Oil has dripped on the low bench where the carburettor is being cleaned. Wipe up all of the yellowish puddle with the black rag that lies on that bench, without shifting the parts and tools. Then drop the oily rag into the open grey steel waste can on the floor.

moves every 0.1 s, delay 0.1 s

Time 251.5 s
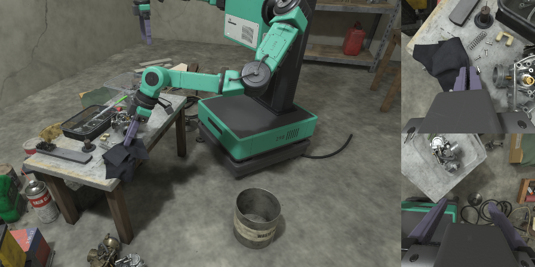C535 R441573530500600500457500590080e478529593 L439623413454586480464502593006e540573429

L508500502
L515500502
L521498502
L525498502
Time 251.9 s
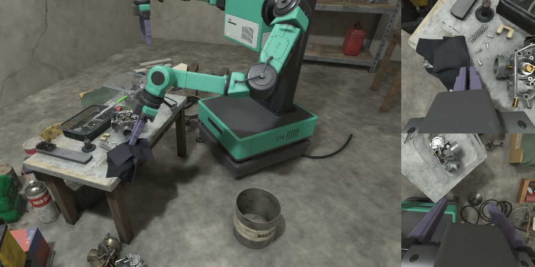C535 R441573530500600500457500590080e478529593 L445623414453586480464503593006e545575427

L525498502
L527498501500500499500
L529497500
L530497499
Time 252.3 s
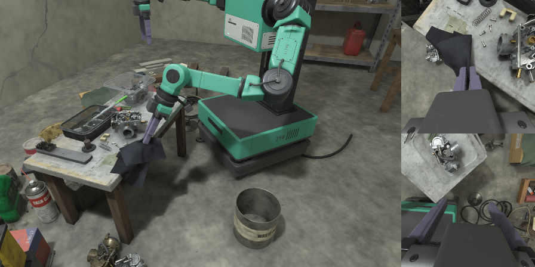C535 R441573530500600500457500590080e478529593 L456621414454586480464503593006e555577424

L527497498e527494488
L517498499
hold
hold
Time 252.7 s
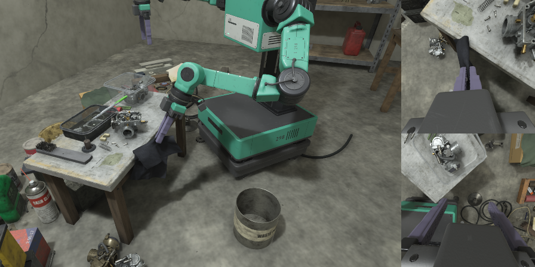C535 R441573530500600500457500590080e478529593 L465620414454586480464503593006e566575420

hold
hold
hold
hold
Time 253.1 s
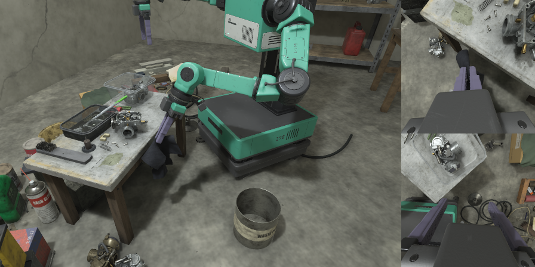C535 R441573530500600500457500590080e478529593 L465620414454586480464503593006e566575420

hold
hold
hold
hold
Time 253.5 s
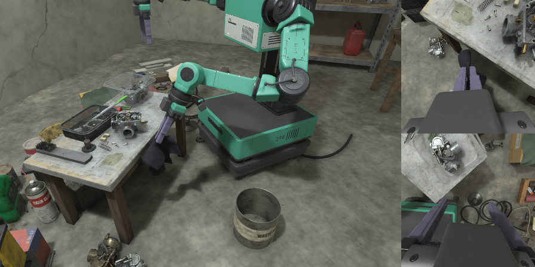C535 R441573530500600500457500590080e478529593 L465620414454586480464503593006e566575420

hold
hold
hold
hold
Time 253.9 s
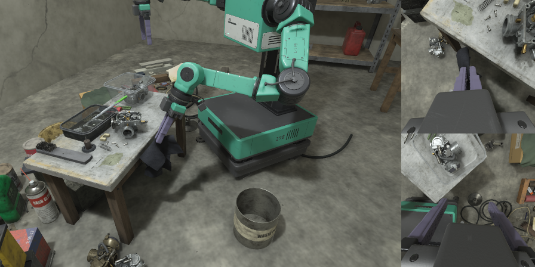C535 R441573530500600500457500590080e478529593 L465620414454586480464503593006e566575420

hold
hold
hold
hold
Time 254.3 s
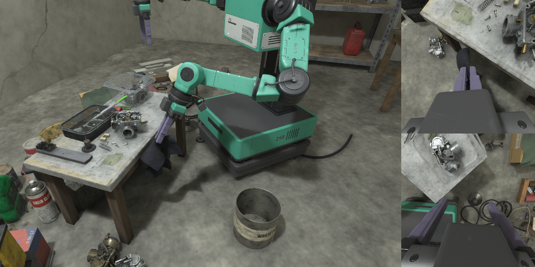C535 R441573530500600500457500590080e478529593 L465620414454586480464503593006e566575420

hold
hold
hold
hold
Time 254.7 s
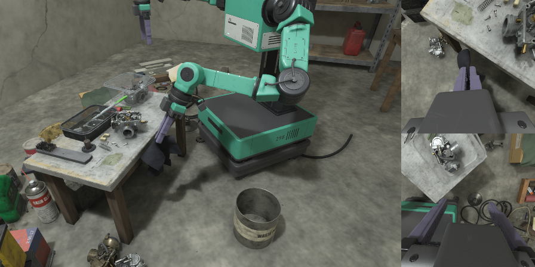C535 R441573530500600500457500590080e478529593 L465620414454586480464503593006e566575420

hold
hold
hold
hold
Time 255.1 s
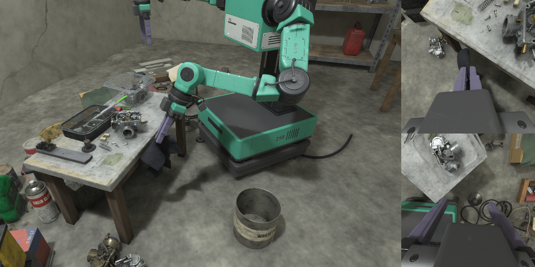C535 R441573530500600500457500590080e478529593 L465620414454586480464503593006e566575420

hold
hold
hold
hold
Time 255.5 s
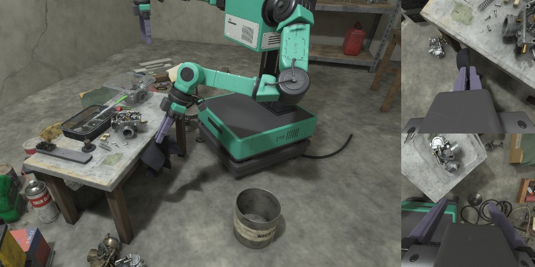C535 R441573530500600500457500590080e478529593 L465620414454586480464503593006e566575420

hold
hold
hold
hold
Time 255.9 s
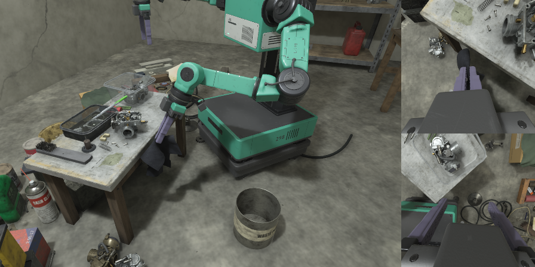C535 R441573530500600500457500590080e478529593 L465620414454586480464503593006e566575420

hold
hold
hold
hold
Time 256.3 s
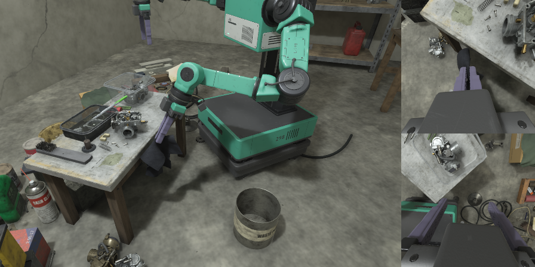C535 R441573530500600500457500590080e478529593 L465620414454586480464503593006e566575420

hold
hold
hold
L497495488
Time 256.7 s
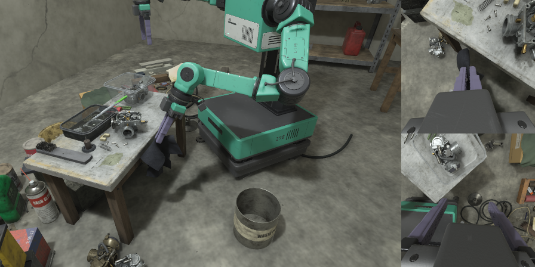C535 R441573530500600500457500590080e478529593 L465620414454586480464503593006e566575420

L494491475
L490487466
L488487461
L484488459
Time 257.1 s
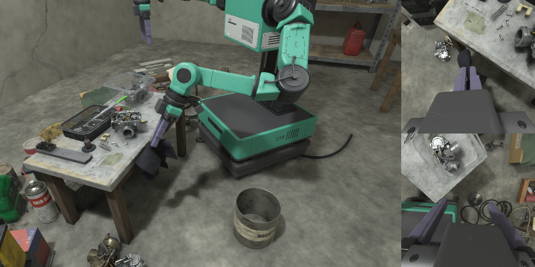C535 R441573530500600500457500590080e478529593 L462617403454587480464503593006e564573418

L480491460
L474495463
L470499467
L467504476
